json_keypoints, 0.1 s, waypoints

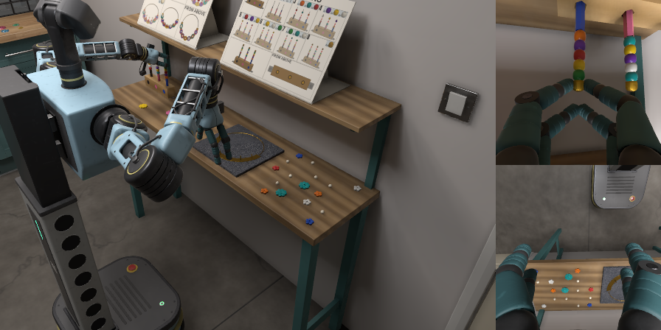R 249 -350 1072, 0 0 -100, 0 100 0, 112, tips 19 -66 131, 19 66 131, -19 66 131, -19 -66 131. L 626 475 972, 86 16 -49, -18 98 1, 8, tips 18 12 130, 19 -12 131, -19 -5 129, -19 7 129. Base. Camera -314 -1143 1706, 54 61 -58, 75 -66 1
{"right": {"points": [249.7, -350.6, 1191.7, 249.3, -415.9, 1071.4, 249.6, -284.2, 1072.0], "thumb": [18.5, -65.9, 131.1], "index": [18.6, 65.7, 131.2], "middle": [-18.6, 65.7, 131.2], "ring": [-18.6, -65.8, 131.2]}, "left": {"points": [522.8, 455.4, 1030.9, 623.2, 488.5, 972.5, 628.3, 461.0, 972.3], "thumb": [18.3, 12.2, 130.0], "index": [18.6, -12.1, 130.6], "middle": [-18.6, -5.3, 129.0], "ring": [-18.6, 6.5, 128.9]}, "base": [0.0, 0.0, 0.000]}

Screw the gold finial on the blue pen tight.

{"right": {"points": [250.6, -349.4, 1191.6, 250.6, -415.5, 1071.7, 250.6, -283.8, 1071.5], "ring": [-18.6, -65.7, 131.2]}, "left": {"points": [527.2, 515.8, 1030.2, 629.1, 486.2, 973.2, 621.8, 467.6, 973.2], "thumb": [18.4, 5.7, 127.7], "index": [18.6, 0.0, 125.7], "middle": [-18.6, 2.9, 125.4], "ring": [-18.6, -1.5, 125.3]}, "base": [0.0, 0.6, 0.000]}
